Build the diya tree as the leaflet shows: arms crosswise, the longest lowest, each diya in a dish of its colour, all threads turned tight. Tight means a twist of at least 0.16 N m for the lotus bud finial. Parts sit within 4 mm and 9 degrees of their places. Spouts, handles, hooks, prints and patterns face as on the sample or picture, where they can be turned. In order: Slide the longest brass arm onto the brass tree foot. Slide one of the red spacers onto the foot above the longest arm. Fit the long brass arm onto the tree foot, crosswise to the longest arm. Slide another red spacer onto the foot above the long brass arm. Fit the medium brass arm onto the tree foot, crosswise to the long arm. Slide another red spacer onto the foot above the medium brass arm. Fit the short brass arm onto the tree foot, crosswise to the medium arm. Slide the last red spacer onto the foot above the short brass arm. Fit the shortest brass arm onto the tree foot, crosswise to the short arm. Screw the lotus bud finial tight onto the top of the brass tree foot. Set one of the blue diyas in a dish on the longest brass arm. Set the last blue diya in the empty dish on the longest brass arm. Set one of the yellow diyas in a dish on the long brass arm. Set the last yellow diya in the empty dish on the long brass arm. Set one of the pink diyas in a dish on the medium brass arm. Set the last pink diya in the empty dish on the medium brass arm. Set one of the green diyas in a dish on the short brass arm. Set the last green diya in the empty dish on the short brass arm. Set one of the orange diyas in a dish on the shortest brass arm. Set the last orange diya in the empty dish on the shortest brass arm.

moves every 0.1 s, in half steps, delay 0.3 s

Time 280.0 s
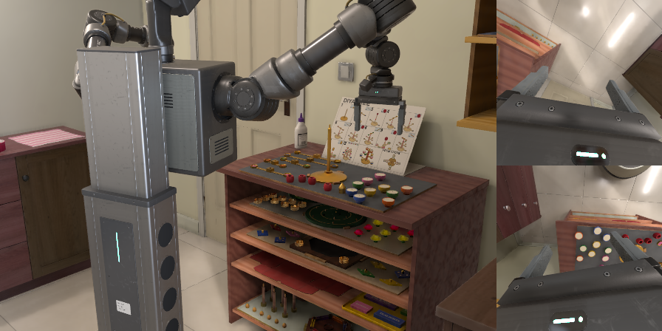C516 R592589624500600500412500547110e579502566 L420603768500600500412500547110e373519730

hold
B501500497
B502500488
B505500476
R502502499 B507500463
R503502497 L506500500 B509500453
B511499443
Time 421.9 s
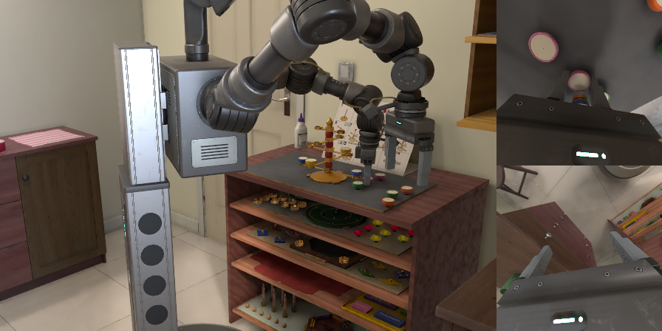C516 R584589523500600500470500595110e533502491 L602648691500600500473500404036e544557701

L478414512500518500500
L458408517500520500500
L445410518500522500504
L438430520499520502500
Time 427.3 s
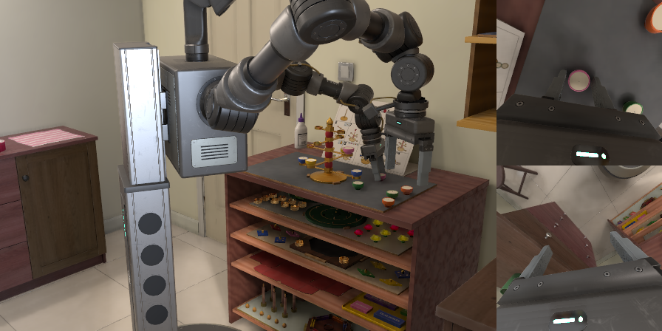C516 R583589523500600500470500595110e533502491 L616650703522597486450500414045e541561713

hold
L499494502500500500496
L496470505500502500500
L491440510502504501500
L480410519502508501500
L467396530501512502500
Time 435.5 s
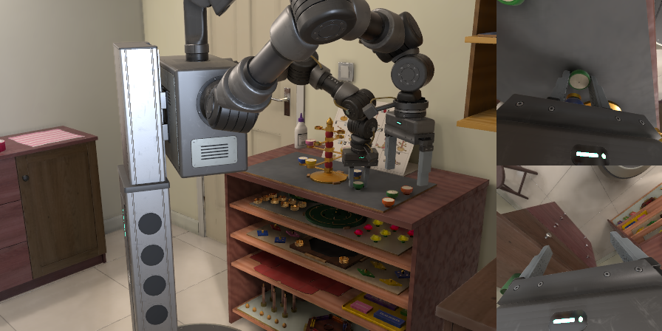C516 R584589523500600500470500595110e533501491 L592649682500599513400500501037e544549699

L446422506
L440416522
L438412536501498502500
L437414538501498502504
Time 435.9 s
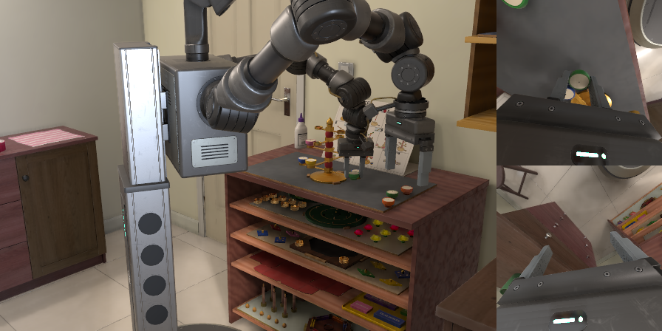C516 R584589523500600500470500595110e533501491 L585637681501599513400501501037e541538705

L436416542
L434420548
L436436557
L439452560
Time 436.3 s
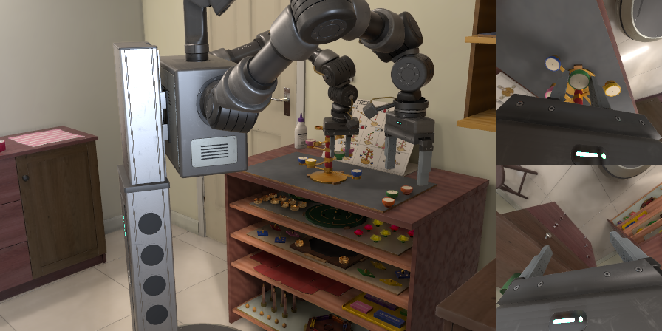C516 R584589523500600500470500595110e533501491 L573620688501599514400501500037e533525717

L452476553
L468492539
L484500520500500500500
hold
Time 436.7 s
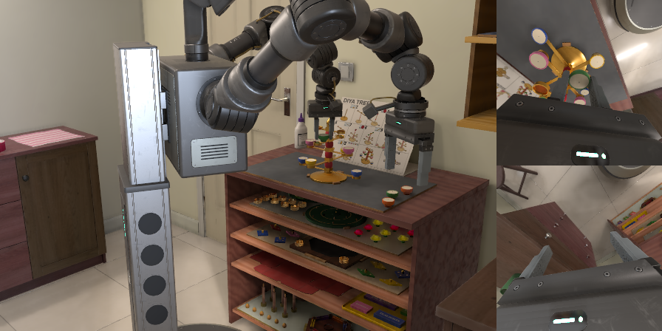C516 R583589523500600500470500595110e533501491 L561610699500599514400500500036e522517729

L500500500
hold
hold
hold
L500510500
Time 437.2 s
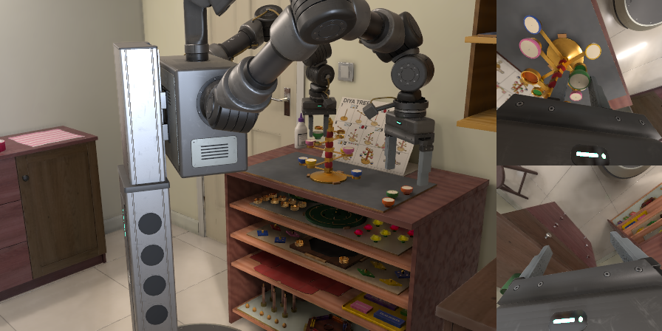C516 R583589523500600500470500595110e533501491 L560610702500599514400500500036e520517732

L500520500
L500526500
L500522500
L500514500
hold
